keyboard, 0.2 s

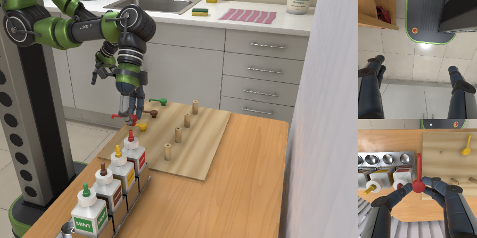R -119 442 765, -1 100 4, 24 -4 97, 17, tips 0 -17 144, 12 17 146, -12 17 146. L -312 634 1388, 0 100 0, -95 0 32, 126, tips 0 75 145, 12 -74 147, -12 -74 147. Base. Camera 1394, 1 50 86, 100 -1 0

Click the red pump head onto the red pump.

R> d4 r19 s17 x15
